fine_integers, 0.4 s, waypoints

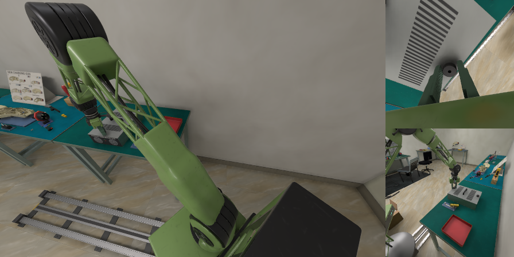R 852 212 93, 0 0 -100, -100 6 0, 33. Camera 5 142 693, 57 -47 -67, -63 -78 0
85170,21151,9342,-21511,22895,14,3254

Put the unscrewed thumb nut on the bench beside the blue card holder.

85169,21151,9342,-12843,28668,7,3253
